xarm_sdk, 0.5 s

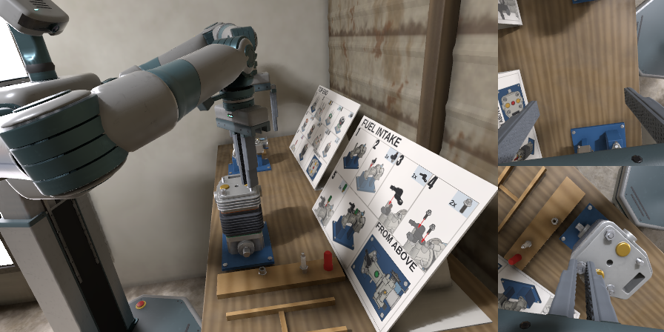R 586 -108 201, 0 1 -100, -73 68 1, 12. L 547 197 223, 0 -1 -100, -97 -25 0, 126. Base. Camera 730 -701 493, -21 89 -39, 98 18 -13
right.set_servo_cartesian([585.9, -108.4, 200.7, 179.7, 0.2, -133.1])
right.set_gripper_position(81)
left.set_servo_cartesian([546.9, 197.3, 222.7, -179.9, -0.3, -75.7])
left.set_gripper_position(835)
base.move(0.0, 0.0, 0.0)

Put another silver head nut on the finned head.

right.set_servo_cartesian([585.9, -108.1, 194.7, 180.0, 0.3, -185.8])
right.set_gripper_position(0)
left.set_servo_cartesian([546.8, 197.6, 222.7, -179.9, -0.3, -75.7])
